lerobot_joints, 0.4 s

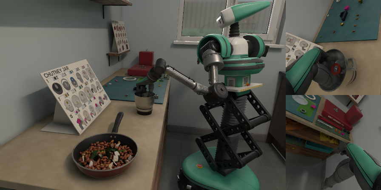R joints 50 82 -35 124 80 -63 15, 471 -270 959, 0 0 -100, 90 43 0, 96, tips 15 -12 123, 21 106 124, 4 106 125, -13 107 122, -28 104 102. L joints -32 23 88 109 78 -92 -51, 130 633 886, 1 9 -100, -100 -2 -1, 19, tips 15 -23 124, 15 -70 125, 7 -45 63, -10 -43 56, -22 -42 51. Torso joints 217. Base. Camera -697 1223 1244, 78 -54 -32, -56 -83 3
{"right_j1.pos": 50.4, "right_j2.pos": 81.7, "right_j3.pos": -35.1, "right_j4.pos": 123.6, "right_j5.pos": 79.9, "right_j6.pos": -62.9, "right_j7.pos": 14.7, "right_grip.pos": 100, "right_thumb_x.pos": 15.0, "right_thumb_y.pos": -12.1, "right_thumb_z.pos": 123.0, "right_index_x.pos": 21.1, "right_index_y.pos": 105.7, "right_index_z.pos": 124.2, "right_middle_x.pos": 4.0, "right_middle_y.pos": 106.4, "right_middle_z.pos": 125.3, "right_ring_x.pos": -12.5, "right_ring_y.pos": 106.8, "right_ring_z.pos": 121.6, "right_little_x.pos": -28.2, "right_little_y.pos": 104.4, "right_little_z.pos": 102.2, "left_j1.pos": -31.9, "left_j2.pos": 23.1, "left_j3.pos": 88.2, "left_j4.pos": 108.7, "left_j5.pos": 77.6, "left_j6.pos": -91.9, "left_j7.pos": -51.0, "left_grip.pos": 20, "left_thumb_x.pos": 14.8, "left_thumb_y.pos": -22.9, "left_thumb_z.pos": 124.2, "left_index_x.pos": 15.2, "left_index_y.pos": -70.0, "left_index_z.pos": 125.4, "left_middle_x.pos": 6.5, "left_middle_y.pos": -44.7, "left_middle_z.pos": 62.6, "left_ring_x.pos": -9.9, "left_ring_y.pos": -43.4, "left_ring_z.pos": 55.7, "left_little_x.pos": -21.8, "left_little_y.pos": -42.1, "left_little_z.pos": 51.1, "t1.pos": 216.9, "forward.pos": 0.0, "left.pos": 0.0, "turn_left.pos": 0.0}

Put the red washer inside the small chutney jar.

{"right_j1.pos": 50.4, "right_j2.pos": 81.8, "right_j3.pos": -35.1, "right_j4.pos": 123.6, "right_j5.pos": 79.9, "right_j6.pos": -62.9, "right_j7.pos": 14.6, "right_grip.pos": 100, "right_thumb_x.pos": 14.9, "right_thumb_y.pos": -12.0, "right_thumb_z.pos": 123.1, "right_index_x.pos": 21.1, "right_index_y.pos": 105.6, "right_index_z.pos": 124.2, "right_middle_x.pos": 3.9, "right_middle_y.pos": 106.3, "right_middle_z.pos": 125.3, "right_ring_x.pos": -12.6, "right_ring_y.pos": 106.7, "right_ring_z.pos": 121.6, "right_little_x.pos": -28.2, "right_little_y.pos": 104.3, "right_little_z.pos": 102.2, "left_j1.pos": -31.4, "left_j2.pos": 22.6, "left_j3.pos": 87.4, "left_j4.pos": 107.6, "left_j5.pos": 77.4, "left_j6.pos": -90.9, "left_j7.pos": -52.2, "left_grip.pos": 4, "left_thumb_x.pos": 15.7, "left_thumb_y.pos": -32.8, "left_thumb_z.pos": 122.5, "left_index_x.pos": 16.3, "left_index_y.pos": -60.4, "left_index_z.pos": 123.5, "left_middle_x.pos": 6.5, "left_middle_y.pos": -44.7, "left_middle_z.pos": 62.6, "left_ring_x.pos": -10.2, "left_ring_y.pos": -42.8, "left_ring_z.pos": 55.9, "left_little_x.pos": -21.3, "left_little_y.pos": -41.7, "left_little_z.pos": 51.2, "t1.pos": 216.9, "forward.pos": 0.0, "left.pos": 0.0, "turn_left.pos": 0.0}
